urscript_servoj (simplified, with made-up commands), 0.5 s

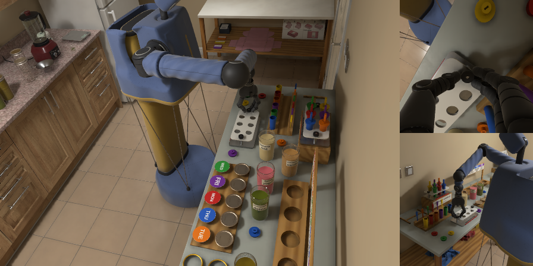R joints 101 10 -110 125 -69 -1 155, 505 76 85, -1 0 -100, 69 73 -1, 23, tips 0 -23 177, 15 22 179, -15 22 178. Torso joints 699. Base. Camera 1188 -1380 1397, -44 59 -68, 86 50 -11
servoj([1.7660, 0.1825, -1.9266, 2.1778, -1.1997, -0.0146, 2.7138])
rq_move(217)
set_thumb([0.000, -0.023, 0.177])
set_index([0.015, 0.022, 0.179])
set_middle([-0.015, 0.022, 0.178])
set_torso([0.699])
set_base([0.000, 0.000, 0.0000])

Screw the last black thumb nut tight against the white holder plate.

servoj([1.8158, 0.1633, -1.9753, 2.1782, -1.1419, 0.0048, 1.8169])
rq_move(207)
set_thumb([0.000, -0.027, 0.177])
set_index([0.015, 0.025, 0.179])
set_middle([-0.015, 0.025, 0.178])
set_torso([0.696])
